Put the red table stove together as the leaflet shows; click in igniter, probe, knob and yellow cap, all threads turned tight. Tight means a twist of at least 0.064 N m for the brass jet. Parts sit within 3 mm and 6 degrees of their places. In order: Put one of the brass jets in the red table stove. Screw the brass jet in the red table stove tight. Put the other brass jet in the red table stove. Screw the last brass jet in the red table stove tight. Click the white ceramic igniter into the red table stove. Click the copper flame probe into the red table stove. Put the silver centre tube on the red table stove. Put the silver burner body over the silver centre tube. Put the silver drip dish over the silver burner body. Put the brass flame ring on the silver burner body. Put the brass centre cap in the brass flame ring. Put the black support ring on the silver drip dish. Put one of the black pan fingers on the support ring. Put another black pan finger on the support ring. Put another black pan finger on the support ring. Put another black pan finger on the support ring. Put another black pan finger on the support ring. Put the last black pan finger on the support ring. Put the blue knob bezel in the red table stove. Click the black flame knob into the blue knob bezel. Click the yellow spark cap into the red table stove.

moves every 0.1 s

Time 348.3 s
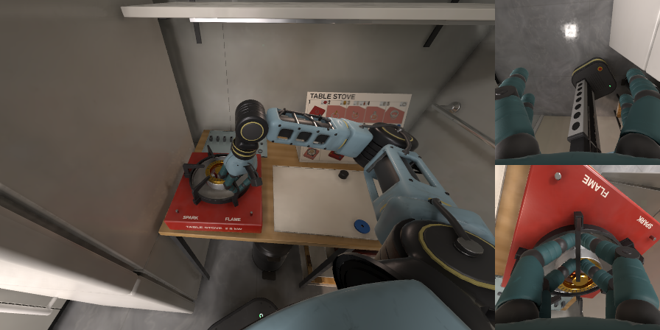C545 R493595331483598504412487454000t519493631i519509630m481509630r481493631e577556326 L387561206496600493513508599112t519566631i519434631m481434631r481566631e426532147 E474545

R491502498501500484500e461492512
hold
hold
hold
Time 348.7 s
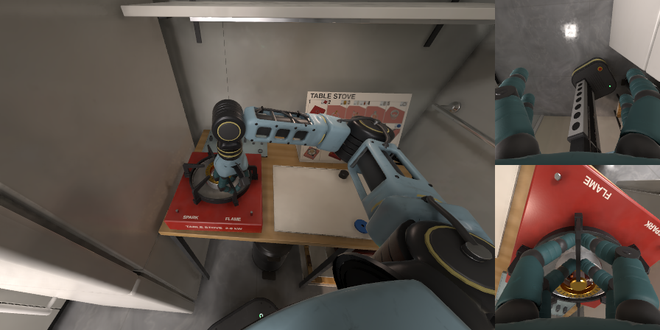C545 R491595331497600505411500454000t519493631i519509630m481509630r481493630e568554329 L387561206496600493513507599112t519566631i519434631m481434631r481566631e426532147 E474545

hold
hold
R501504499
R501509499
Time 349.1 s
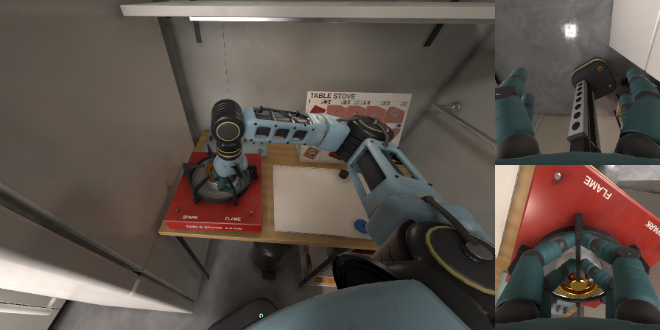C545 R491595331497600505411500454000t519493631i519509630m481509630r481493631e567554329 L387561206496600493513507599112t519566631i519434631m481434631r481566631e426532148 E474545

R501510499
hold
hold
R501501499
hold
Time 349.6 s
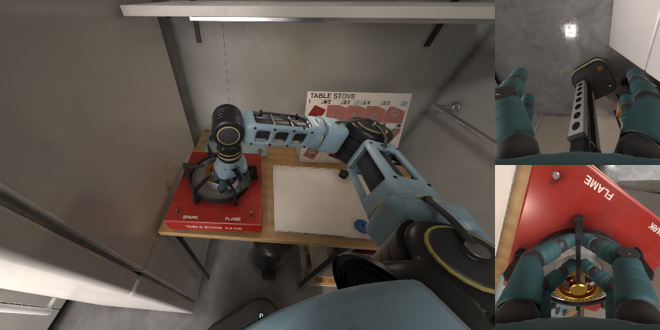C545 R490598331497600505411500454000t519493631i519509630m481509630r481493630e568555329 L387561206496600493513507599112t519566631i519434631m481434631r481566631e426532148 E474545

hold
Rt500507497i500488495m500489495r500511495
Rt500501500i500501500m500499500r500499500
Rt500498500i500502500m500502500r500498500
Rt500496500i500504500m500504500r500496500
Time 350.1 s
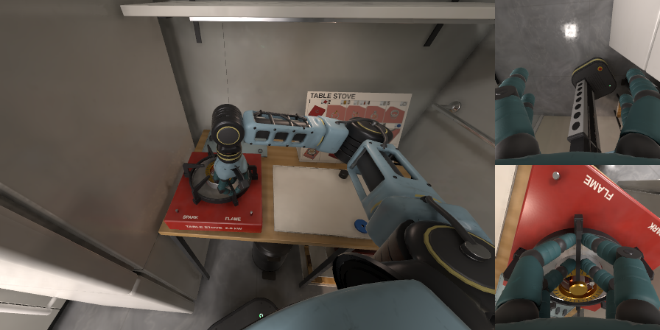C545 R490598331497600505411500454004t519491631i519512631m481511631r481490631e568555329 L387561206496600493513507599112t519566631i519434631m481434631r481566631e426532148 E474545

Rt500493500i500505500m500506500r500494500
Rt500493500i500506500m500507500r500494500
Ri500502500m500503500
Rt500498500r500498500
hold
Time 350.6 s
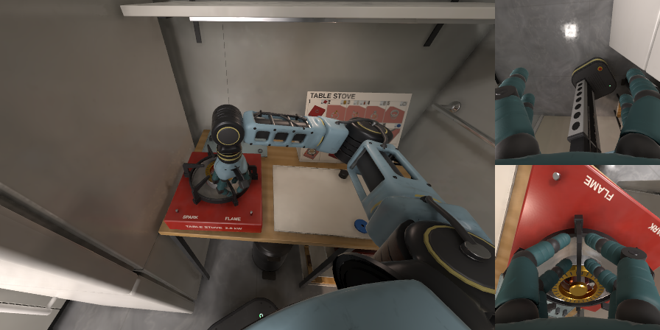C545 R490598331497600505411500454015t519484631i519515631m481516630r481485631e568555329 L387561206496600493513508599112t519566631i519434631m481434631r481566631e426532148 E474545

hold
R505487500m500499501
R512476500t500494500i500507501m500506501r500493500
R531480503499500500500t500482500i500519500m500518500r500481500
R551493505t500482500i500519500m500519500r500481500
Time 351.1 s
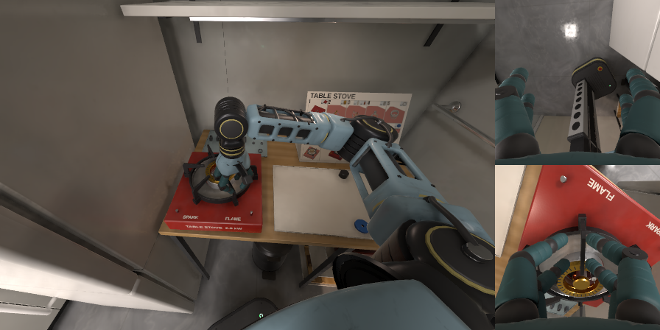C545 R493593331497600505411500454026t519478631i519521631m481521631r481479631e570553329 L387561206496600493513507599112t519566631i519434631m481434631r481566631e426532148 E474545

R568508507
R577516507499501499500i500507500
R581520506
R582522504m500501500
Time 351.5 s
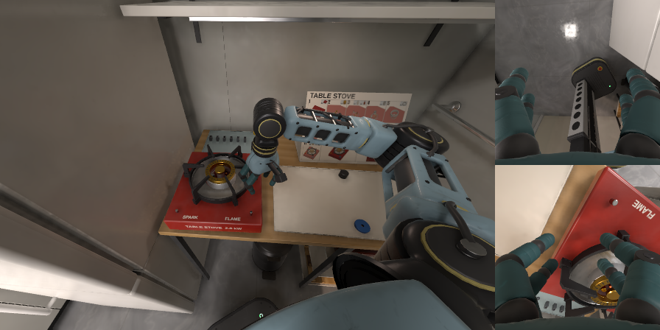C545 R515596333497600504411499454052t519466631i519534631m481535631r481465631e591553319 L387561206496600493513507599112t519566631i519434631m481434631r481566631e425532148 E474545

R582523501499500498500
R582523497498500498500
R582522494
R581522491
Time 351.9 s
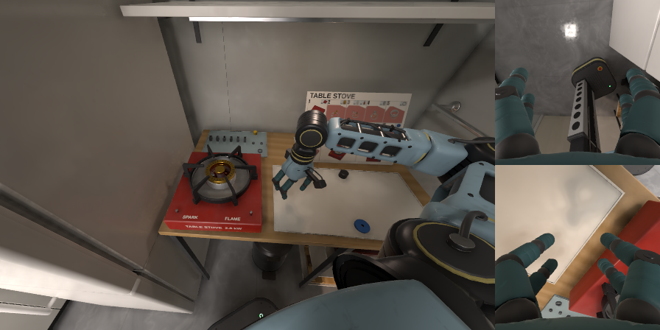C545 R540604334498600503411499454053t519465631i519535631m481535631r481465631e610549300 L387561206496600493513507599112t519566631i519434631m481434631r481566631e425532148 E474545

R581522489499500498500
R582522486499501498500e525475426
R581522481
R580522476499501499500
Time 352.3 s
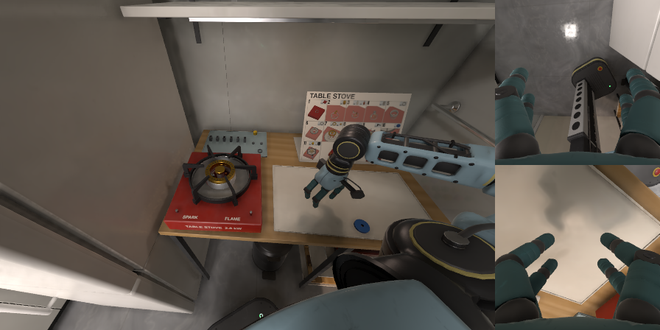C545 R565611330499600501411500455053t519465631i519535631m481535631r481465631e619541277 L387561206496600493513507599112t519566631i519434631m481434631r481566631e425532148 E474545

R575521471
R569519469499500498500
R556516471499500498500e496486452
R544513476
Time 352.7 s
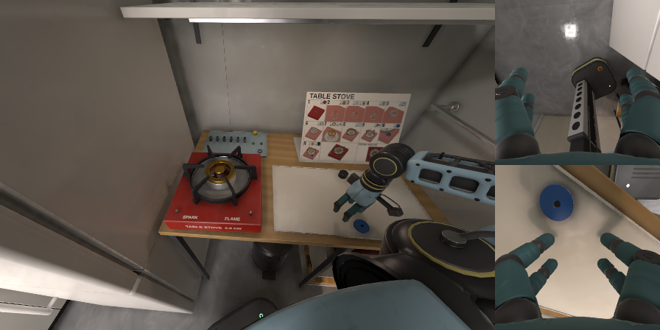C545 R585617322499600501411499455053t519465631i519535631m481535631r481465631e619534258 L387561206496600493513507599112t519566631i519434631m481434631r481566631e425532148 E474545

R527509484
R515505492
hold
hold
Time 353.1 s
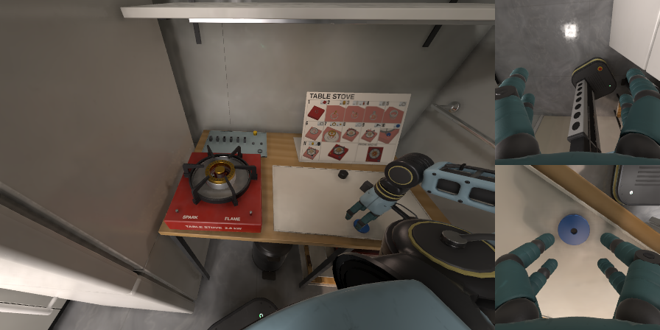C545 R594620317500600500411500455053t519465631i519535631m481535631r481465631e619533252 L387561206496600493513507599112t519566631i519434631m481434631r481566631e425532148 E474545

hold
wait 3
R498500501
hold
hold
